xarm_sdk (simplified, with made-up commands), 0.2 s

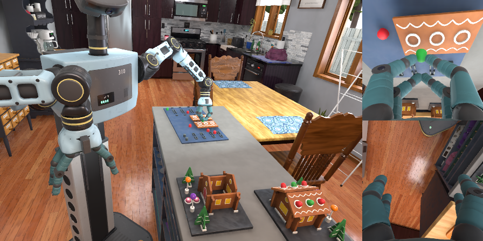R 331 -289 291, 0 0 -100, 36 93 0, 112, tips 19 -66 131, 19 66 131, -19 66 131, -19 -66 131. L 220 617 79, 23 -26 -94, 73 69 -1, 11, tips 19 11 130, 19 -16 130, -19 -7 130, -19 4 130. Base. Camera 728 -538 653, -45 78 -43, 84 53 8
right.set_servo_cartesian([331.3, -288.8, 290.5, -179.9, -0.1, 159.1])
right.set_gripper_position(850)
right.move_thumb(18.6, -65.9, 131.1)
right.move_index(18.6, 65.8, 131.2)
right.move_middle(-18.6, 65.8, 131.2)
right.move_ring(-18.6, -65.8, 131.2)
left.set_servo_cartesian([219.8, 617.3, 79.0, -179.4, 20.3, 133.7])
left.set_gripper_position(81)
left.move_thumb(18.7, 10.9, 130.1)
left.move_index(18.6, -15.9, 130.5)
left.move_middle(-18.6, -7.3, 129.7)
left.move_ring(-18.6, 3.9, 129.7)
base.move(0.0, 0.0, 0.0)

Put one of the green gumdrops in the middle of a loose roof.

right.set_servo_cartesian([331.2, -289.2, 290.3, -179.9, -0.1, 159.1])
right.move_index(18.6, 65.7, 131.2)
right.move_middle(-18.6, 65.7, 131.2)
right.move_ring(-18.6, -65.7, 131.2)
left.set_servo_cartesian([231.4, 645.2, 70.0, -179.9, 20.2, 138.0])
left.set_gripper_position(0)
left.move_thumb(18.7, 3.0, 126.9)
left.move_index(18.6, -0.9, 124.5)
left.move_middle(-18.6, 5.6, 123.8)
left.move_ring(-18.6, -9.2, 122.7)
base.move(-0.1, 0.1, 0.0)
